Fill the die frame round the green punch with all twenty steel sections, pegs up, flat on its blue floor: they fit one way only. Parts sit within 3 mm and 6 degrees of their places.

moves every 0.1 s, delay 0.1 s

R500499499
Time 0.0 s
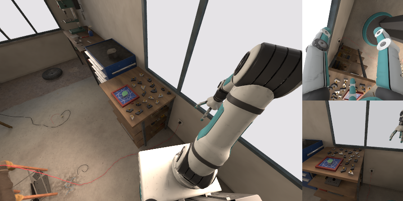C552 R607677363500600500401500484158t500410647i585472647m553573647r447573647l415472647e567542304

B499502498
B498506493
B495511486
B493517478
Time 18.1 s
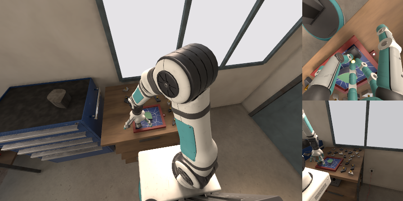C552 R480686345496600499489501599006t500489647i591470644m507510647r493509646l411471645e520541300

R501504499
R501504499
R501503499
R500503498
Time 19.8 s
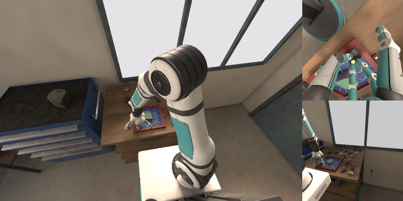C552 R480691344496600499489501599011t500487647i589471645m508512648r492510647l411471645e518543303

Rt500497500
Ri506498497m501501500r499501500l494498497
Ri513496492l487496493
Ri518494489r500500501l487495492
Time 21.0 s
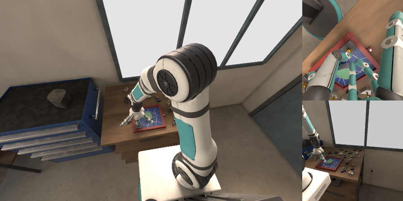C552 R479683352495600499491501600016t500483647i612464630m510513647r490513647l389464631e521541302

R495500559501505499500i502499498l499500499
R494500561501505499500
R494499561501505499500
R495499561501505499500i501500499
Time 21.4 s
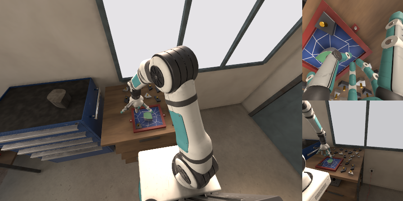C552 R476683377497600499498501600016t500483647i612463630m510513647r490513647l387463629e517549315

R495499560501505499500
R495499559501505499500
R495499557501505499500
R496500549501505499500
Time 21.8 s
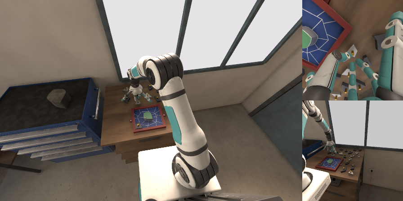C552 R473683403499600499506501600016t500483647i612464630m510513647r490513647l387463629e514562329

R497501537
R498502522501502500500i502499498
R500504510
R501504503
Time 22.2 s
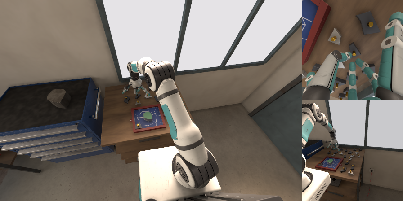C552 R472684420500600499511501599016t500483647i611464631m510513647r490513647l387464629e512575338

hold
hold
hold
R501506499t500499500m501502500r499502500
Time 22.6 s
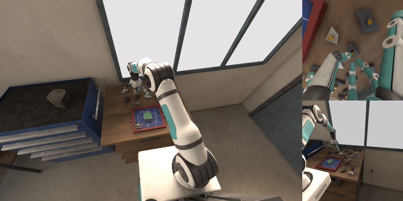C552 R472685421500600500511500599016t500483647i613463629m510513647r490513647l387464629e511576339

R501513498
R501516498
R501515499
R501512499
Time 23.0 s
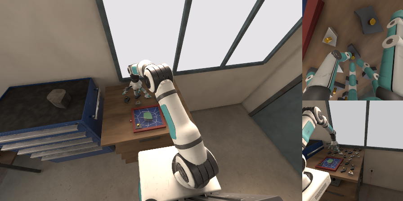C552 R472691421500600500511500599019t500483647i613463629m511515647r489514647l387464629e511578340

R501506499
R501502499
R501500499
hold
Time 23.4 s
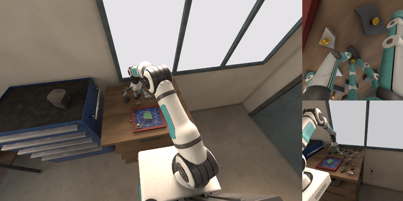C552 R472694421500600500511500599020t500483647i613463629m511515647r489514647l387463629e510580341

hold
Rt500504500m498497500r502497500
Rt500506500m497496500r503496500
Rt500506500m497496500r503496500
Rt500506500m497495500r504495500
Rt500501499m497495500r504495500
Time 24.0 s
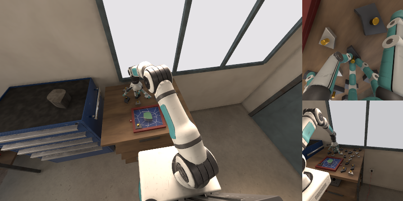C552 R472694421500600500511500599012t500487647i613463629m508512647r492511647l387464629e510580341

Rt500502498m499499499r501498499
Rt500509495i499501501m496495496r504495496l502500502
Rt500515492i496502504m493492493r507492493l505502505
Rt500518489i493502506m491488491r509489491l506502505
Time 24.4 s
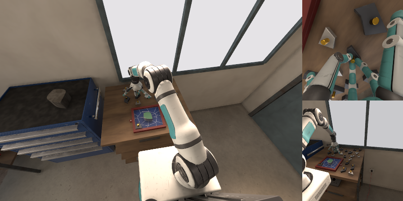C552 R472694421500600500511500599008t500488647i613463629m508510647r493509647l387463629e510580341

Rt500517490l507502506
Ri494502505l506502505
Ri494502505l506502505
Ri494502505l506502504
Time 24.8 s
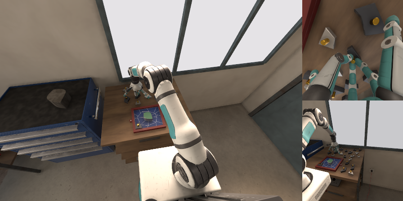C552 R472694421500600500511500599006t500490647i606465635m507510647r493509647l394466636e510580341

hold
hold
Rl504501503
R501494499l506502503
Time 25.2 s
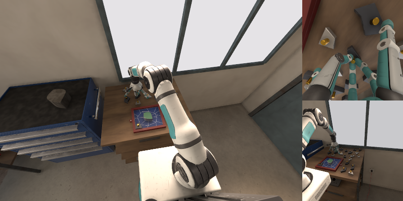C552 R472694421500600500511500599007t500490647i600467640m507510647r493509647l401468640e510580341

R501487499l504501502
R503477497500498500500
R506469492500494500500t500515490l503501501
R512468482500487500500
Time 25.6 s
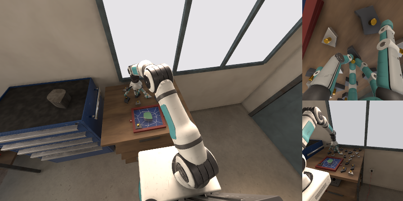C552 R472690420500600500510500599007t500490647i600468640m507510647r493509647l405469643e511577340

R520474470500478500500l504501502
R527483460500470500500
R532491453500464500500
R534497448499461500500
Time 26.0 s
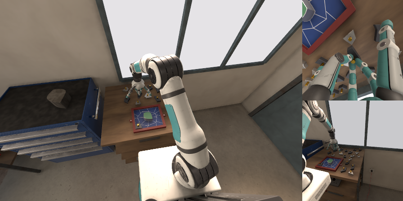C552 R480679409500600500479500598006t500490646i600468640m507510647r493509647l409470644e517562330

R535498446499459500500
R535498447500459500500
R536498447500459499500
R536499447499459499500
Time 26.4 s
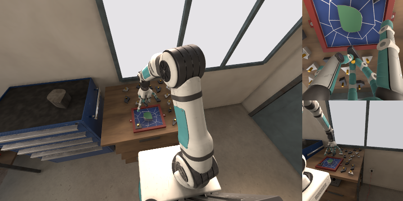C552 R494679386499600501427499569006t500490646i600468640m507510647r493509647l410470645e525547316

R535498447499459499500
R533498449499461500500
R531499453500464500500
R526503461500470500500
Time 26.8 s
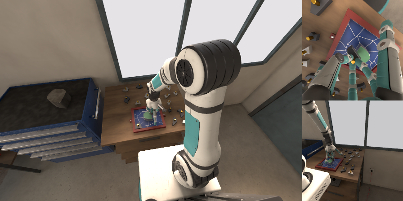C552 R509679364500600500401500514006t500490646i600468640m507510647r493509647l410470645e533538302

R519509472499478499500
R511513484499487499500t500515491m490487490r509489491l501501500
R505512494
R502508498500499500500
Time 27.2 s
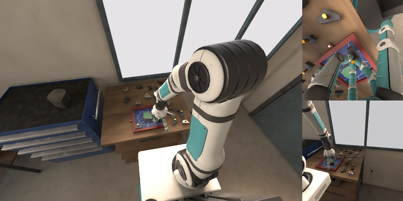C552 R517683352500600500402500480006t500490646i600468640m507510647r493509647l410471645e536536296

hold
hold
hold
R502499500500499500500
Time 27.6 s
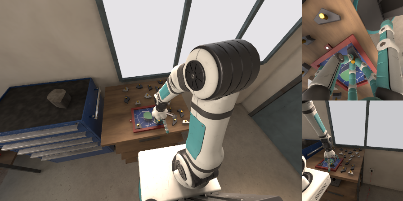C552 R517685351500600500402500479006t500490647i600468640m507510647r493509646l411471645e535537298

R502499501499496500500
R502500501499496500500
R501502500
R501504499500499500500
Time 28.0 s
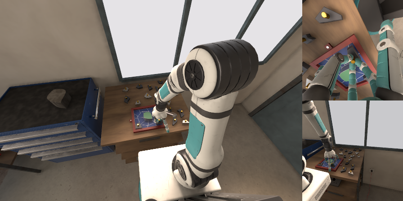C552 R518685351500600499403500475006t500490647i600468640m507510647r493509646l411471645e535537299

R501504499
R501504499
R501504499
R501504498
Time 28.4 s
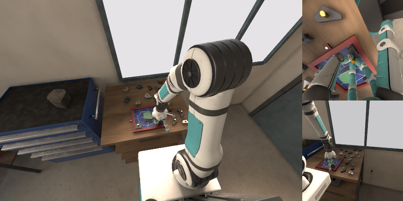C552 R517688351500600499403500474006t500490647i600468640m507510647r493509646l411471645e534538301

R502504498
R503504498t500514492r510490492
R503504498
R502503498
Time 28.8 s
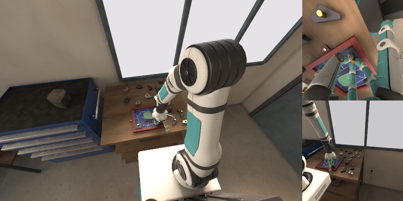C552 R518690351500600499403500474006t500490647i600468640m507510647r493509646l411471645e534539303

R501502499
hold
hold
R501499499
hold
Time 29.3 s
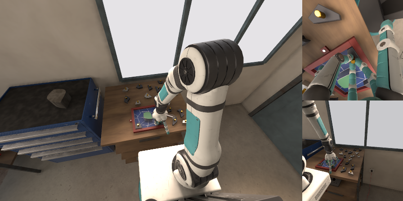C552 R518691351500600499403500474006t500490647i600468640m507510647r493509646l411471645e533539304

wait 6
Rt500511494m492490493r508493494
Rt500504498m497497498r503497498
Rt500499500m500501500r500501500
hold
Rt500499500m500500499r500501500
Rm501500499r500501499
Rt500497499i501500499m502502499r498502499l498499499
Rt500496499m502503500r498503499
Rr498502500
Ri507498495m500501501r499501501l489497494
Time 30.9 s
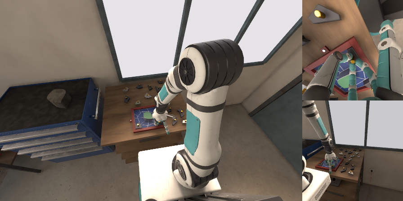C552 R518691351500600499403500474014t500485647i600468640m510513646r491512646l410471644e533539304

Ri509497493m499499500l484495490
Ri509497493l485495490
R501498500t500501500l488496491
R501494500i504499496l492497494
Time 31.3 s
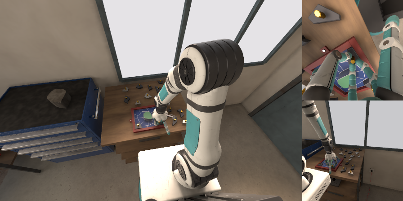C552 R518691351500600499403500474017t500483646i608465634m509513647r490513647l396466636e533539304

R503488499i503499497l495498496
R509482500500502500500
R517480502500504500500l499500499
R529485505500507500500
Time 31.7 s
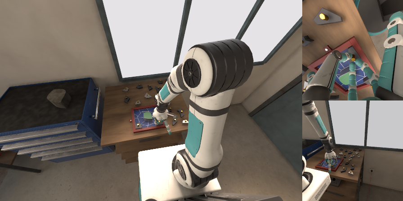C552 R519687351500600499403500476016t500484646i612464630m509513646r490513647l389464631e535537300

R539493507500510500500
R547498508500512500500
R549499509501512500500
R541500508501510499500
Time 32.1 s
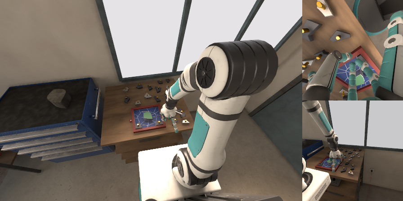C552 R535683354500600499401500489016t500484646i612464630m509513646r490513647l389464631e541536297

R530502505500507499500
R517505502500504499500
R508506501
R502504500
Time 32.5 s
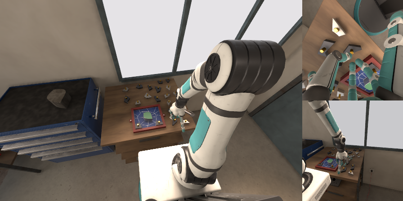C552 R548684357500600500400500501016t500484646i612464630m509513646r490513647l389464631e545537300

hold
hold
R501499499
R501500499t500498500m501501500r500501500
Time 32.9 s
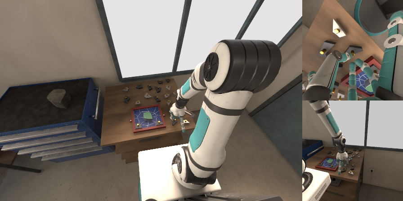C552 R548685357500600500400500501016t500484646i612464630m509513646r490513647l389464631e546537301

R501507499m501502500r499502500
R501513500t500498500
R501516500
R501516500
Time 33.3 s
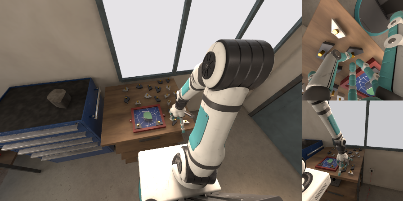C552 R548689357500600500400500501019t500482646i612464630m510514646r489514647l389464631e546538304

R501512499
R501507499
hold
hold
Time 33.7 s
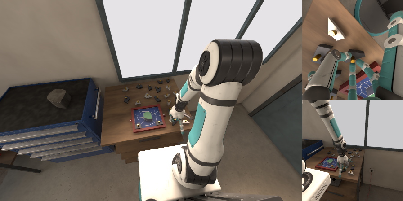C552 R549694357500600500400500501020t500482647i612464630m510515646r489515647l389464631e546541309

hold
Rt500503500m498497500r503497500l498499498
Rt500505500m497496500r503496500
Rt500505500m497496500r503495500
Rt500505500m497496500r503495500
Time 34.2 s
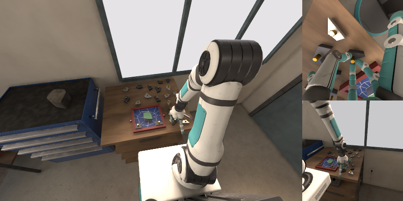C552 R549694357500600500400500501015t500485647i612464630m509513647r491513647l388464630e546541309

Rt500505500m497496500r504495499
Rt500502500m499499500r501498499
Rt500506496i499500501m496495496r504495496l501500500
Rt500511492i494502505m493491492r507490492l504501503
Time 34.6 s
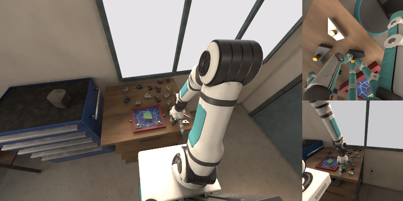C552 R549694357500600500400500501009t500488648i612464630m507511648r492510648l388463630e546541309

Rt500515489m491488490r510487490l506502505
Rt500514491i494502505m492489492l506502505
Ri494502505r509489492l504501503
Ri494502505l502501502
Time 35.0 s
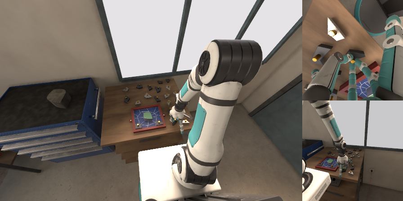C552 R549694357500600500400500501006t500489646i607466634m507509646r493509646l397466638e546541309

Ri494502504
Ri494502504l500501500
Ri494502504
Ri494502504l501500501
